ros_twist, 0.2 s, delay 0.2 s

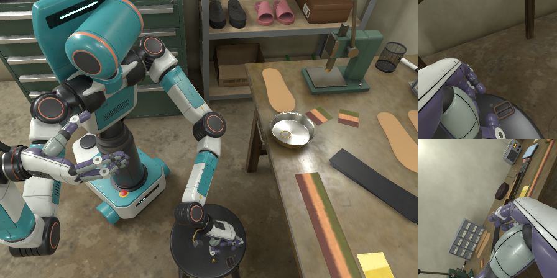R 482 -222 1124, 10 99 9, 98 -8 -19, 93, tips 15 -10 122, 21 103 119, 4 105 123, -13 105 119, -28 101 98. L 685 -65 514, 29 -23 -93, -61 -79 0, 17, tips 17 -22 104, 17 -73 105, 6 -36 87, -9 -32 78, -18 -32 70. Camera 854 -356 1536, -41 48 -77, 77 64 0

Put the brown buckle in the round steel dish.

right_twist: {linear: {x: 0.000, y: 0.000, z: 0.000}, angular: {x: 0.00, y: 0.00, z: 0.00}}
right_gripper: {position: 0.093}
right_thumb: {thumb_x: 0.000, thumb_y: 0.000, thumb_z: 0.000}
right_index: {index_x: 0.000, index_y: 0.000, index_z: 0.000}
right_middle: {middle_x: 0.000, middle_y: 0.000, middle_z: 0.000}
right_ring: {ring_x: 0.000, ring_y: 0.000, ring_z: 0.000}
right_little: {little_x: 0.000, little_y: 0.000, little_z: 0.000}
left_twist: {linear: {x: 0.005, y: -0.007, z: -0.015}, angular: {x: 0.00, y: 0.00, z: 0.00}}
left_gripper: {position: 0.017}
left_thumb: {thumb_x: 0.000, thumb_y: 0.000, thumb_z: 0.000}
left_index: {index_x: 0.000, index_y: 0.000, index_z: 0.000}
left_middle: {middle_x: 0.000, middle_y: 0.000, middle_z: 0.000}
left_ring: {ring_x: 0.000, ring_y: 0.000, ring_z: 0.000}
left_little: {little_x: 0.000, little_y: 0.000, little_z: 0.000}
